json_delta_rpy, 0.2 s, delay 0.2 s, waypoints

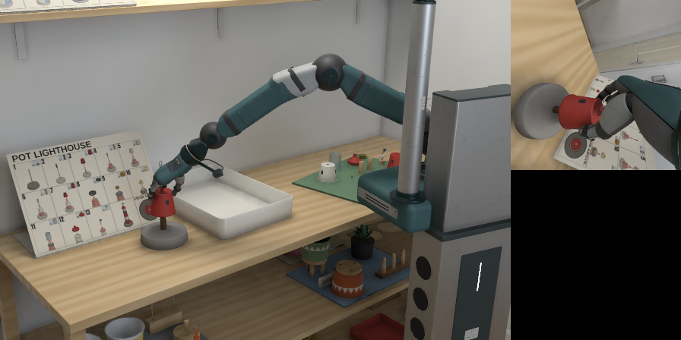R 405 671 145, 53 9 -85, -15 99 1, 37, tips 15 11 124, 15 83 126, 6 44 69. Base. Camera -1275 1140 833, 86 -39 -33, -41 -91 0

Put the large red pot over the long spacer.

{"arm": {"position": {"x": -0.2, "y": -0.6, "z": -46.3}, "rotation": {"roll": 0.1, "pitch": 0.0, "yaw": 0.0}, "grip": 0.24, "thumb": {"thumb_x": 0.0, "thumb_y": 2.9, "thumb_z": 0.0}, "index": {"index_x": -0.5, "index_y": -2.6, "index_z": 0.0}}, "base": {"forward": 0.2, "left": 0.0, "turn_left": 0.0}}
